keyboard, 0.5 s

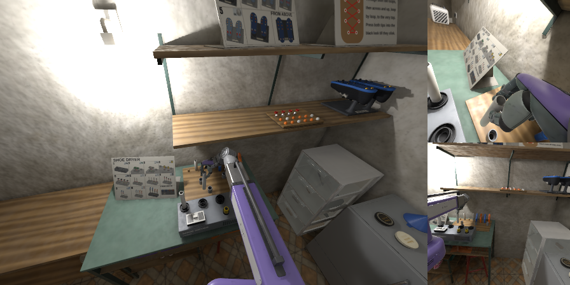R -59 697 590, -22 95 -23, -75 -1 67, 18, tips 15 28 122, 24 61 122, 6 61 123, -7 28 64, -17 30 56. Base. Camera 922, 0 60 80, 100 0 0

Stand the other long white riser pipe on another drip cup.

> a4 r28 s72 i1 q18 x15
